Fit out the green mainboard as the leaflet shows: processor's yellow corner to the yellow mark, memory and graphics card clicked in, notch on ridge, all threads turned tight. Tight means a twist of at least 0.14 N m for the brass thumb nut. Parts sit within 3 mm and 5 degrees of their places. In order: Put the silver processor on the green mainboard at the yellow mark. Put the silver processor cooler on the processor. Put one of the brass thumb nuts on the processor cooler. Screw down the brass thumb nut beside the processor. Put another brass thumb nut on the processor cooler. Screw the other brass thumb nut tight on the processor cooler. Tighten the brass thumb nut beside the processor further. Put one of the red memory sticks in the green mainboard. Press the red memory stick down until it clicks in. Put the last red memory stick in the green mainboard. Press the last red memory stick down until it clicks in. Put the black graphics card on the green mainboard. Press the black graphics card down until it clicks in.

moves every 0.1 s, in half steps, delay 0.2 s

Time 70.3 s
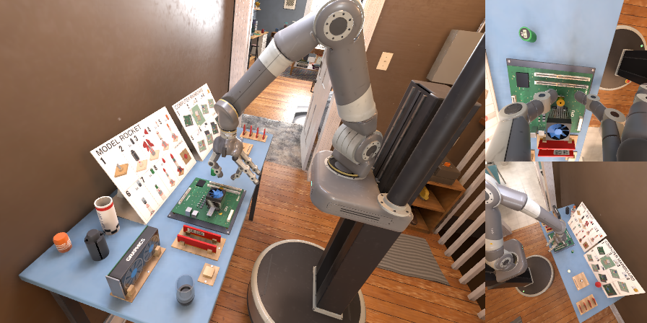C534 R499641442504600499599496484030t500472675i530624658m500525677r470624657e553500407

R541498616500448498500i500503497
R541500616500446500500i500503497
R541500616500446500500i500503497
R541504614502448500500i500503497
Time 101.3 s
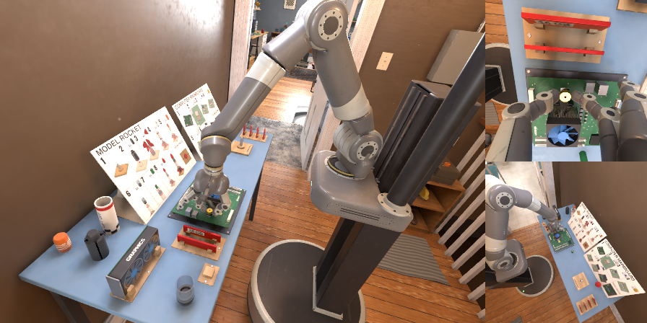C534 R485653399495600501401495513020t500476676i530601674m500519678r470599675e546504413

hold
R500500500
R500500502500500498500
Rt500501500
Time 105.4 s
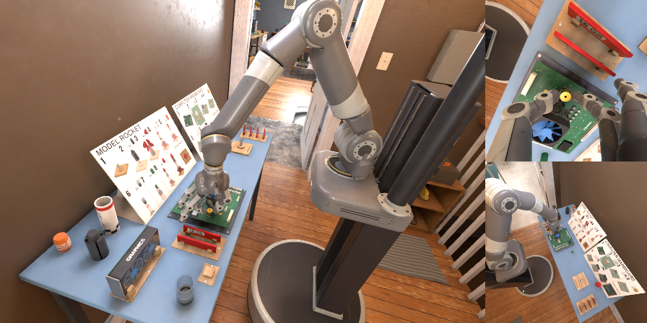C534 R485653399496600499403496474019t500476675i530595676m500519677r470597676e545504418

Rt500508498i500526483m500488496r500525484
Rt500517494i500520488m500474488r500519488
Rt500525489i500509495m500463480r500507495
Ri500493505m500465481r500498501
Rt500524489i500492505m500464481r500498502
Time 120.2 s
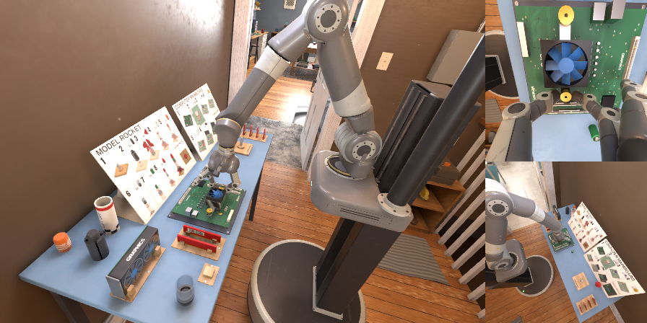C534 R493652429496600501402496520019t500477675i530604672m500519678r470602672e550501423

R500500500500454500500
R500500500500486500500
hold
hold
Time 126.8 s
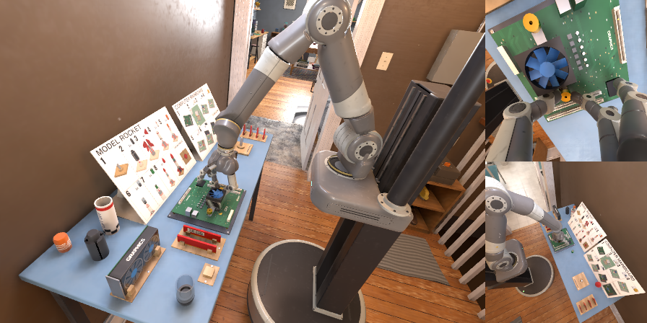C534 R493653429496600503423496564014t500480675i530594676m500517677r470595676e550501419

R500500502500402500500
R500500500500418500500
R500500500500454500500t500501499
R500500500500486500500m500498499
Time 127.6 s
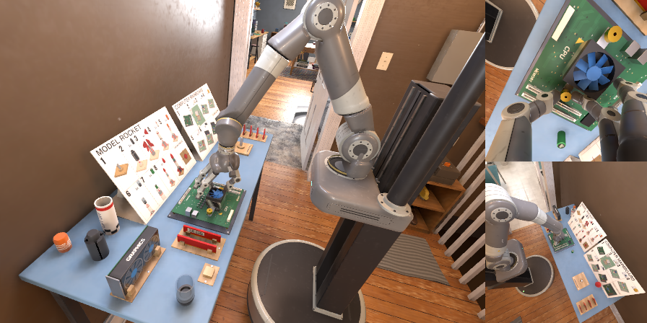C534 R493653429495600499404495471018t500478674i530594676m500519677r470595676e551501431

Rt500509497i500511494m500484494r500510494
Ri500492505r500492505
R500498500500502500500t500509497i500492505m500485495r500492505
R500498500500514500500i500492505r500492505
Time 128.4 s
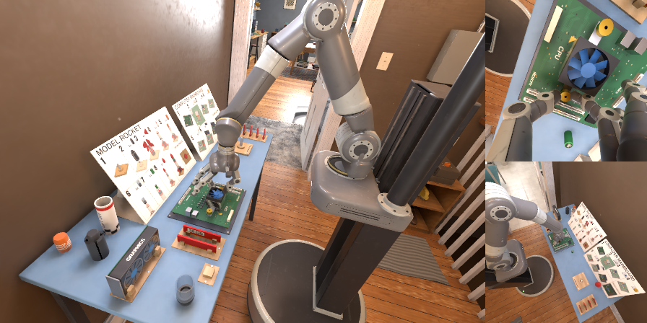C534 R493653429495600500401495490014t500479675i530604672m500516677r470603672e551501429

R502500496500566500500t500514495i500496502m500478491r500496502
R499498494500536500500t500516494i500497501m500475489r500497501
Rt500518492m500472486
Rt500520491m500468483
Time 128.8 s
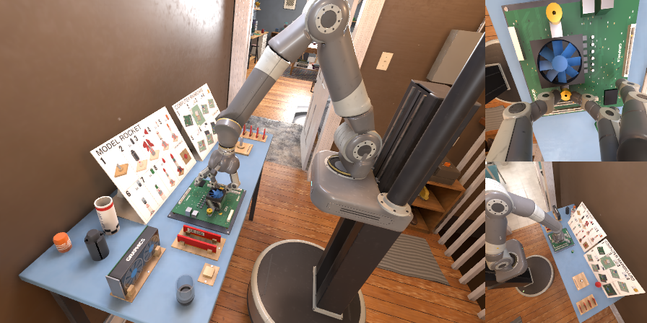C534 R494653430496600502411495545014t500480675i530597675m500517677r470597675e550501422

Rt500523490m500465481
R498500496500504500500
R500500496500526500500m500464480
R498498496500546500500
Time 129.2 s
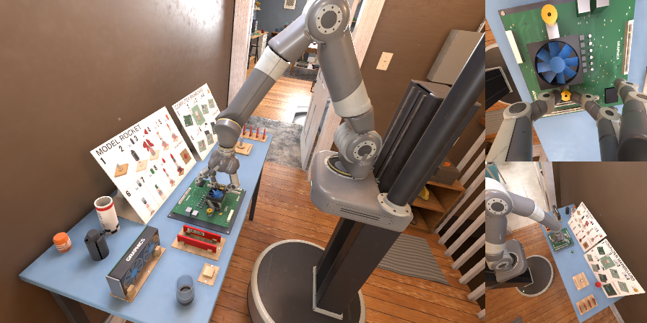C534 R494653430496600502412495547013t500480674i530595676m500516677r470595676e550501421

R500500498500540500500
R500500498500522500500
R500500498500510500500
hold
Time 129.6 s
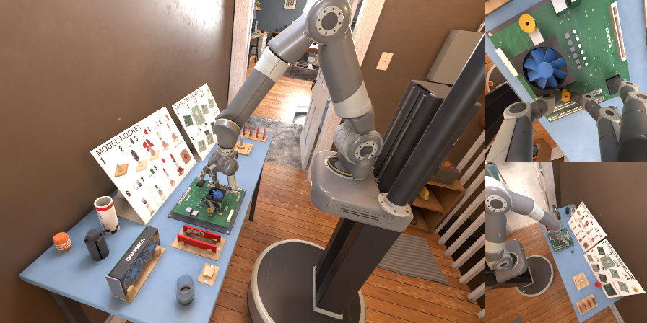C534 R494653429497600503427495568013t500481674i530595676m500517677r470595676e550501418

hold
Rt500517493m500472487
Rt500506498m500490497
Rt500499500m500501500
R500500500t500498500m500502500
Rt500497500m500502500
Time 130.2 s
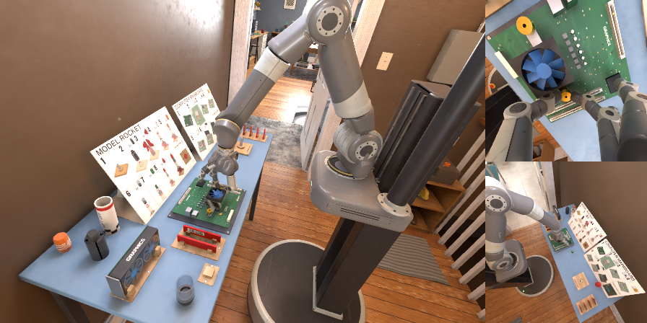C534 R493653429497600503429495570014t500480675i530595676m500517677r470595676e550501417

Rt500496500m500503500
Rt500486501i500514493m500514500r500514493
Rt500478501i500517491m500522500r500517491
Rt500472501i500517490m500527500r500517490
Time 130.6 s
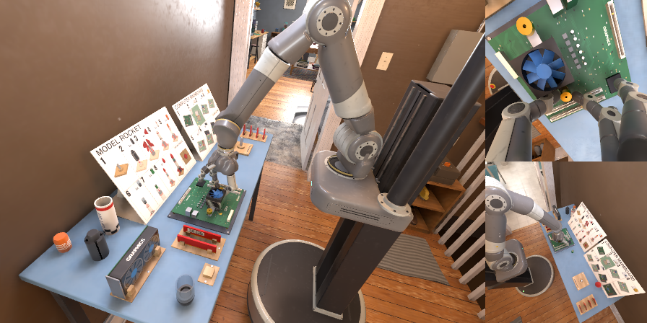C534 R493653429497600503429495570020t500477675i530595676m500520678r470595676e550501417

Rt500470500i500516489m500528500r500516489
Rt500470500i500514490m500528500r500514490
Rt500471500i500510492m500528500r500511492
Rt500469500i500505496m500528500
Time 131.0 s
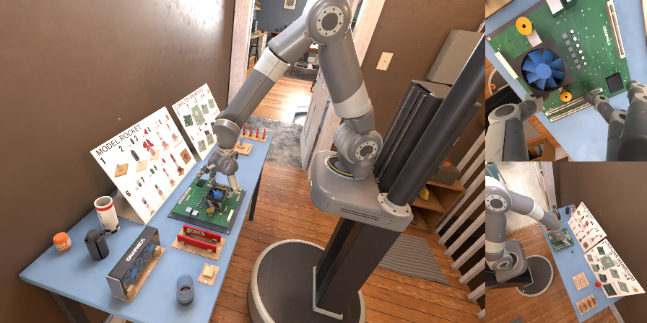C534 R493653429497600503429495570072t500452676i530614666m500547678r470613666e550501417

Rt500480500i500502498r500502498
Ri500504496
Rt500495499i500503497r500502498
Ri500504497r500503497
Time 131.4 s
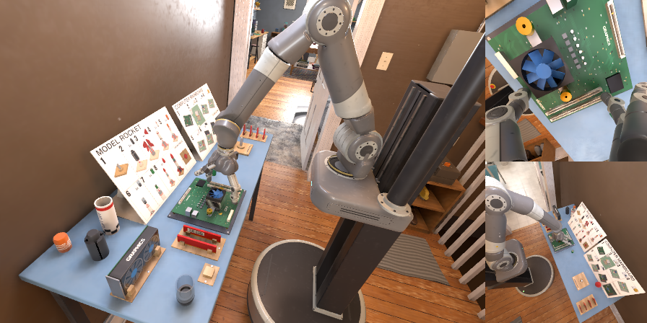C534 R493653429497600503429495570140t500418677i530622660m500581679r470623659e550501417

Rt500498499i500504496
Ri500503497
Ri500501499r500504496
hold
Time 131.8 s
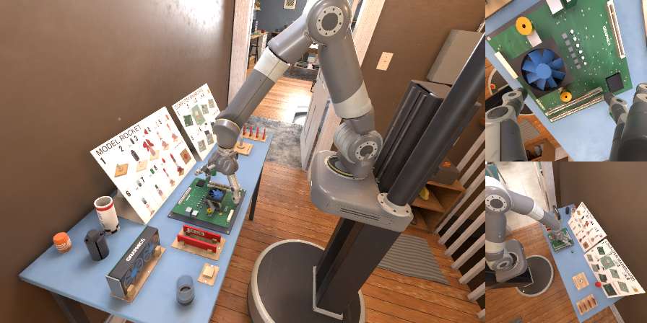C534 R493653429497600503429495570146t500414676i530623658m500584678r470622659e550501417

hold
R500496500
R500484500
R500466498
R496444484500496500500
R492432465500490500500
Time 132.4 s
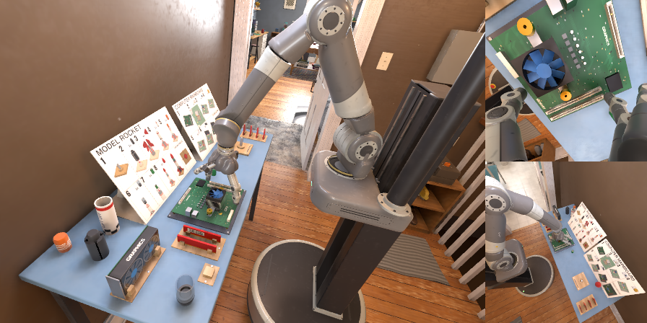C534 R493651429497600503429495570147t500414676i530625657m500584678r470622659e551500417

R484446431500478498500
R477466404500468498500
R474486390500466498500
R473496388498466498500
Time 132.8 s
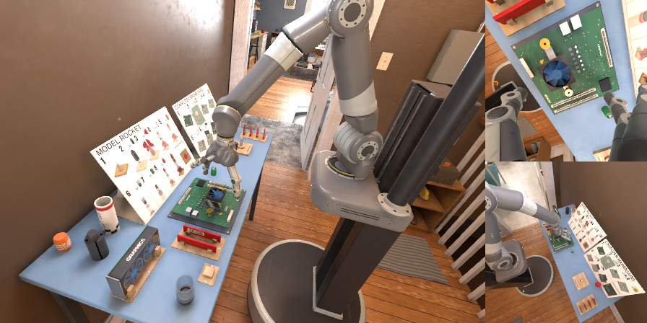C534 R492639424496600503425495566147t500414676i530625657m500584678r470622659e560496415

R473504388498466498500
R472508390498466498500
R477520400498472498500
R483534421498480498500
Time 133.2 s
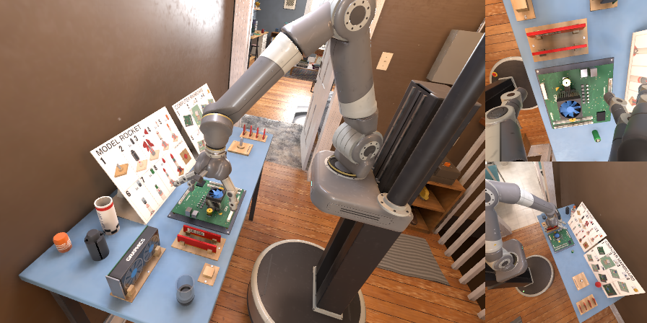C534 R486637396497600501409497541147t500414676i530625657m500584678r470622659e557498408

R489538457500488500500
R496534486
R500520500
hold
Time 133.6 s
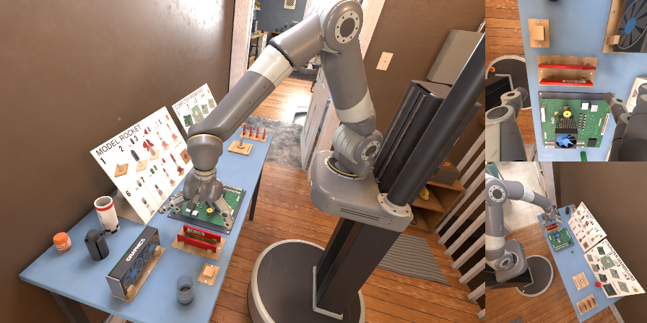C534 R482643379499600501403499526147t500414676i530625657m500584678r470622659e549504401

hold
hold
hold
R498512500
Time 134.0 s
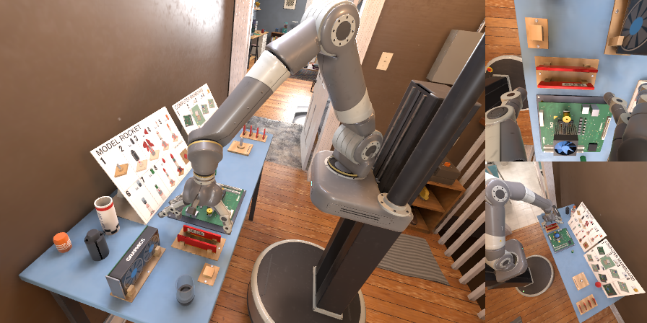C534 R482646379498600501403498526147t500414676i530625657m500584678r470622659e548505400

R496526500
R496540500498500500500
R498546500
R500538502
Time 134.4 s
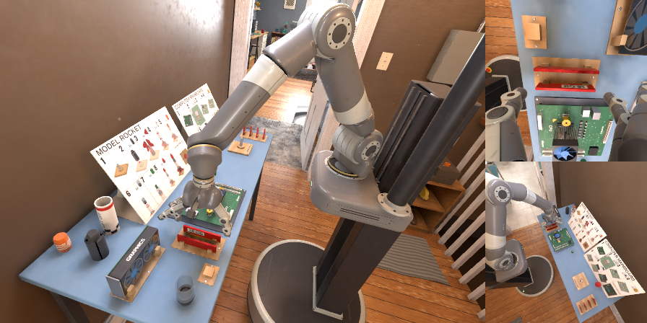C534 R481650379498600501403498526147t500414676i530625657m500584678r470622659e546506400

R500524502
R500512500
hold
hold
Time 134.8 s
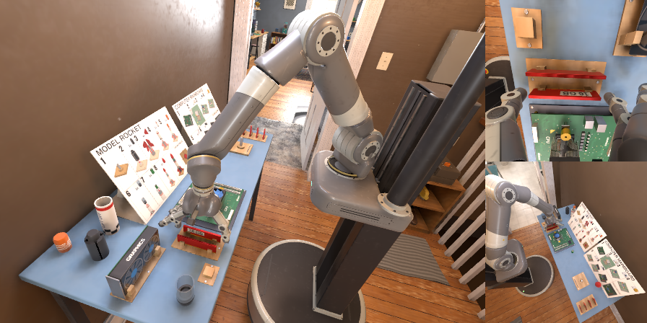C534 R481657379498600500403498526147t500414676i530625657m500584678r470622659e541510399

hold
Rt500505500m500497500r500503498
Rm500496500
Rt500505500m500496500
Rt500503500m500496500
Rt500502500m500496500
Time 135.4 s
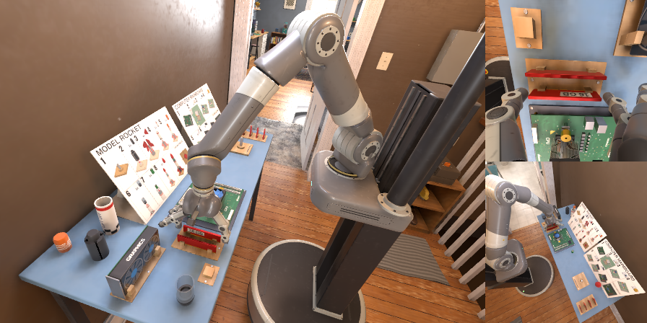C534 R481657379498600500403498526141t500417676i530625657m500581679r470623658e541511399

Rt500502500m500496500
Rt500503500m500496500
Rt500503500m500496500
Rt500499500m500501500
Rt500510502i500496503m500484502r500497503
Rt500521503i500493506m500466502r500493506
Rt500531503i500493506m500452499r500493506
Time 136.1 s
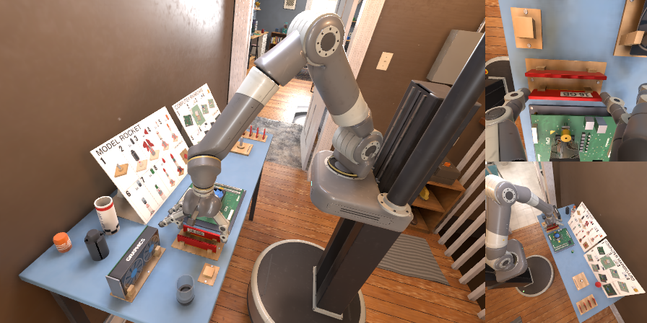C534 R481657379498600500403498526131t500421676i530625657m500575678r470625657e541511399

Ri500492506m500454499r500492506
Rt500532502i500492506m500453498r500492506
Ri500492506r500492506
Ri500492505r500492505
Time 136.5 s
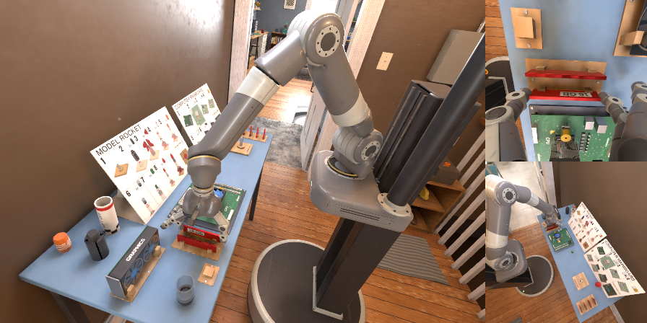C534 R481657379498600500403498526126t500423676i530616664m500572679r470616664e541511399

Ri500492505r500492505
R500498502i500492505r500492505
R500488502i500492505r500492505
R500472502500498500500i500492505r500492504
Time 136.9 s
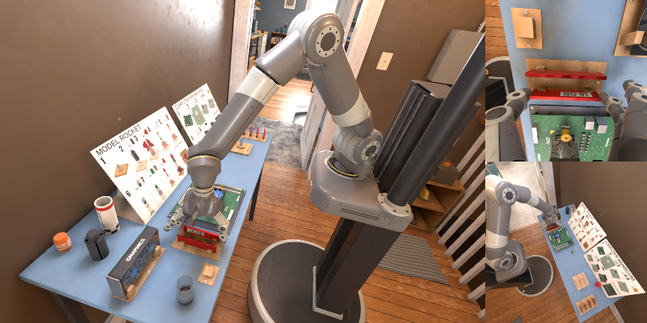C534 R481657379498600500403498526126t500423676i530607670m500573679r470607670e541511399

R500448504500490500500
R503428508500478500500
R506428517500458500500i500499500r500496501
R507438527502442498500
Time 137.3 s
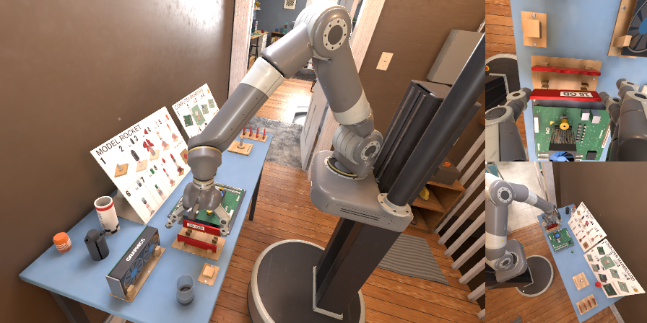C534 R481649380498600500402498520126t500424676i530598675m500573679r470598675e544507401

R508452535502434498500
R510464539500432498500t500531502i500498500
R511472545500434498500
R512478549500434500500
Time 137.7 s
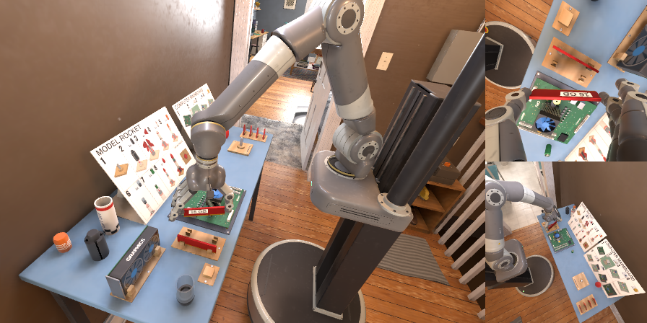C534 R483636386498600499403498475126t500423676i530598675m500572679r470594676e552500409

R514484551500434500500
R514488551500434498500
R512494553502434498500
R512496553500434500500
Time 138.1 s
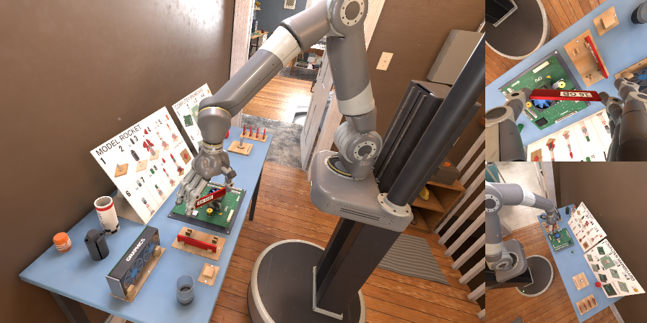C534 R486632397498600498428498430126t500423676i530595676m500572679r470594676e557497418

R514498553500434500500
R514500555500434500500
R514500553502434498500
R514500553502434498500
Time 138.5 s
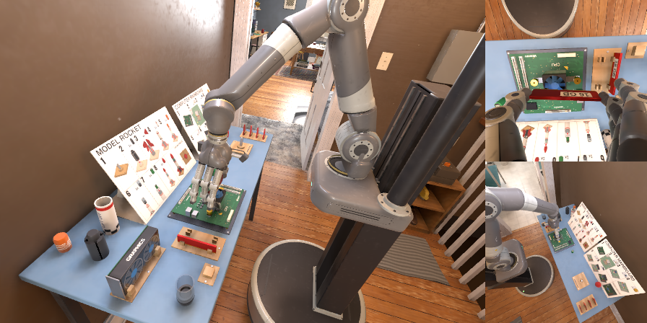C534 R489631409499600498472498404126t500423676i530595676m500572679r470594676e560495425

R514500553500434500500
R512502555500434500500
R512504555500434500500
R514506551500434500500
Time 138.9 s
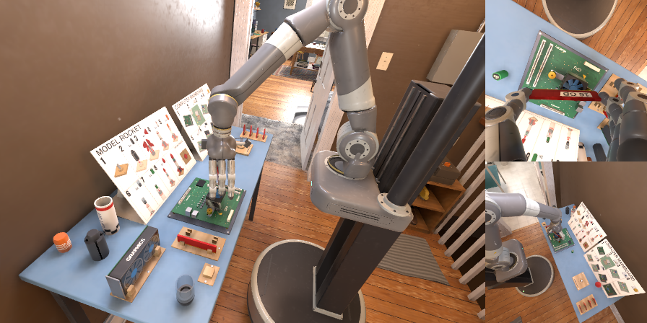C534 R492631421501600498523498403126t500423676i530595676m500572679r470594676e563495432

R514510551500434500500
R514516551502434500500
R512524549502434500500
R511532545500436500500
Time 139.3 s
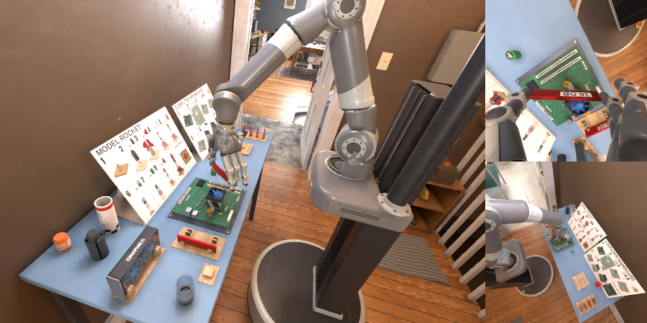C534 R494632431501600499564498423126t500423676i530595676m500572679r470594676e564495438

R510548539500442500500
R510564531500452500500
R504560518500474500500e468530538
R501542506502492500500e475522525
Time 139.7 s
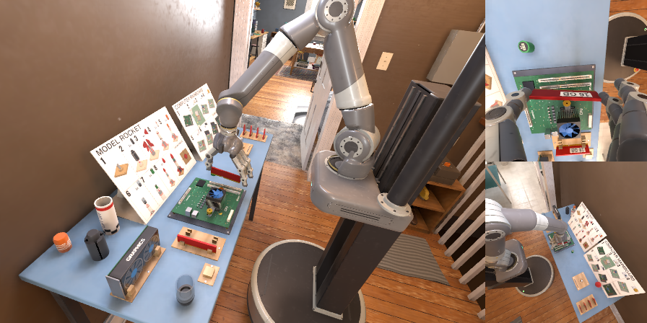C534 R497642442502600500594498467126t500423676i530595676m500572679r470594676e562498446

R500520500e487510510
R500506498e496502500
Re500498498
hold
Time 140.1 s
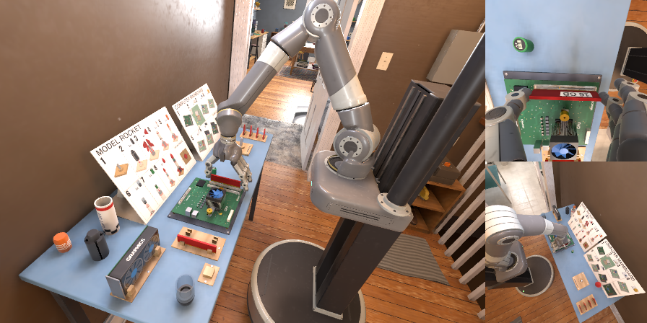C534 R497650443502600500597498474126t500423676i530595676m500572679r470594676e556503452

hold
hold
R502502504494498503500
R503504506490498503500
R502508504e505510528
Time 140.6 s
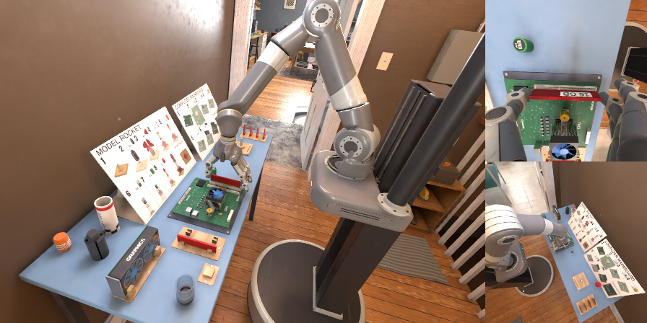C534 R497650443502600500597498474126t500423676i530595676m500572679r470594676e556503452

R500508500e500510522
R500508500e497506510
R500506500
R500504500
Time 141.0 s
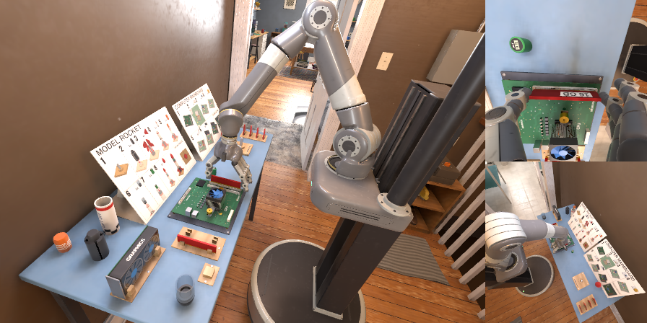C534 R497652444501600496597498475126t500423676i530595676m500572679r470594676e557505457

hold
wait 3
R500500500t500516502m500476501
Rt500501500m500500501
Rt500498500m500501500
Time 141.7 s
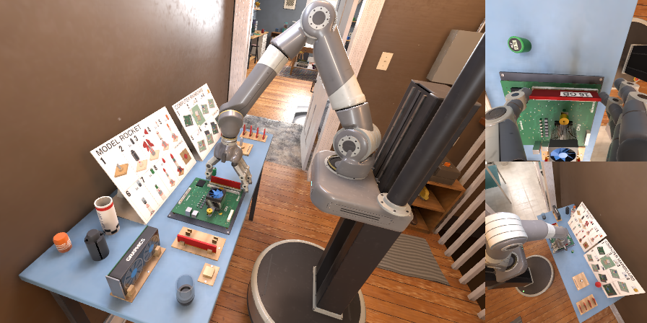C534 R497653444501600496597498475126t500423676i530595676m500572679r470594676e556505457

Rt500498500m500501500
hold
Rt500499500i500502499m500501500r500502499
R500494500i500504498r500504498
R500480498t500500501m500502501
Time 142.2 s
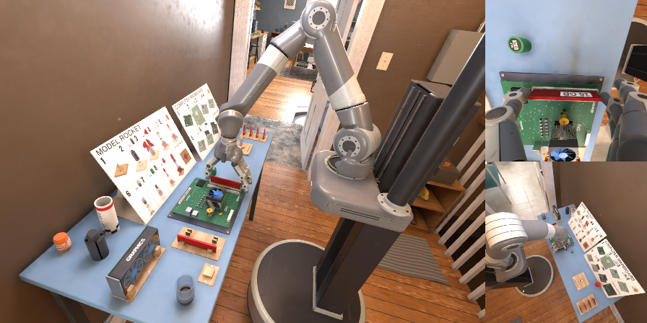C534 R497653444501600496597498475132t500420676i530595676m500575679r470594676e556505457

R500472498502500500500i500506497m500501500r500506497
R500470498506500497500t500500501i500515492m500501500r500516492
R500478498t500500499i500519489m500501499r500517491
R500490500502500498500t500499499i500518488r500515490
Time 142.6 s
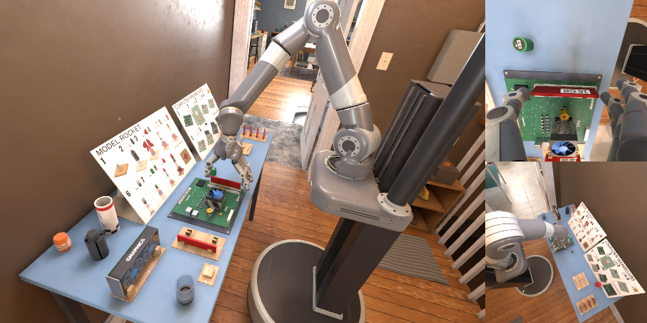C534 R497649444501600497597499475134t500420676i530599674m500577679r470598674e559503456

Ri500512491r500513490
Rt500499500i500508494m500501500r500510492
Ri500505496m500501500
R500500498t500506500m500492500r500504497
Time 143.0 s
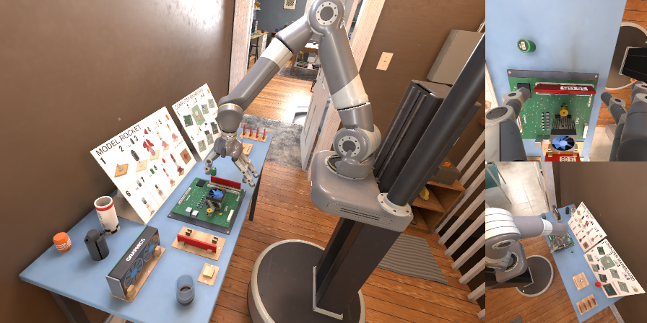C534 R497646444502600499597498475135t500420676i530618663m500578678r470615665e560502454

Rt500512500i500501499m500488500
R498500498m500489500
Rt500508500m500489500
Rt500505500m500490500
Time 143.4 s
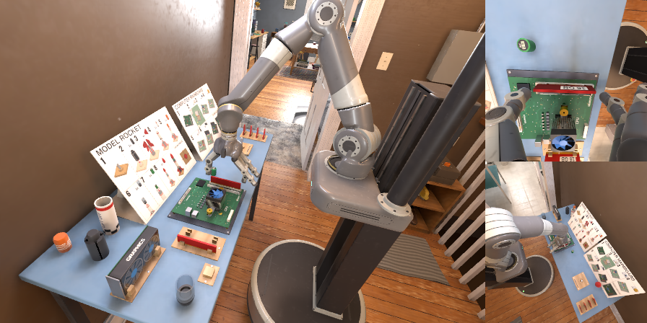C534 R497646443502600499597498474130t500421676i530624658m500575678r470624657e559502454

Rt500505500m500495500
Rt500507500m500496500
Rt500503500m500499500
Rt500504501i500499500m500487500r500498501
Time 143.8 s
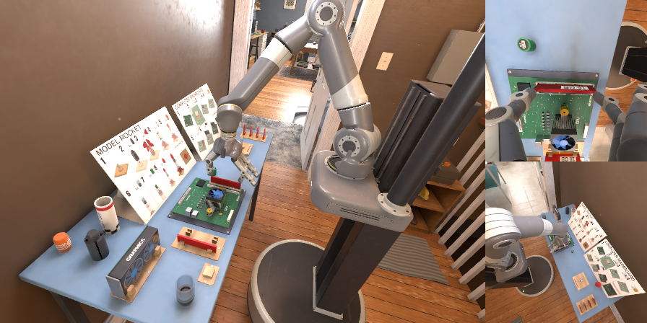C534 R497646443502600499597498474106t500432676i530623658m500561678r470625657e559502454

R500504500t500501500i500501499m500499500r500499500
R500508500t500504500i500502498r500500499
R500512500t500504499i500503497m500505500
R500514500i500505496
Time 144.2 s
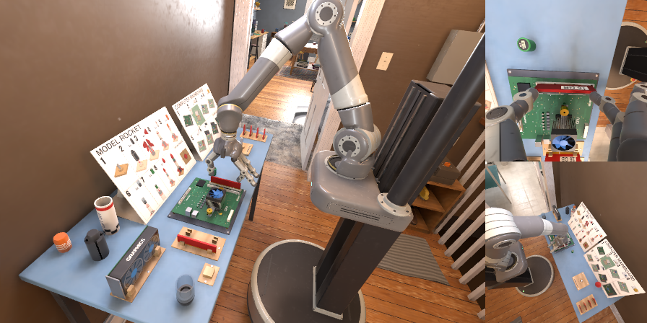C534 R497646443502600499597498474095t500435677i530620661m500554678r470623658e559502454

R502516502t500500499i500504497m500499500r500501500
R502520502t500503500i500502498m500494500r500500501
R502520502t500504501i500497503m500492501r500496504
Ri500493506m500494501r500493506
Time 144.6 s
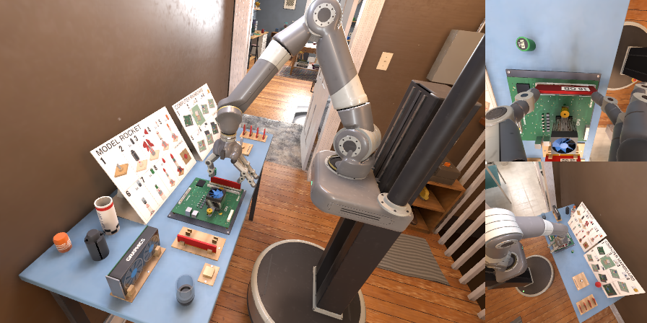C534 R497648443502600499597498475097t500438675i530622659m500559678r470625656e558503455

R502516500t500503501i500492506m500496501r500493506
R502510500i500496503r500493506
R502502500t500502500m500497501r500495504
R502494500t500501500m500498501r500499500
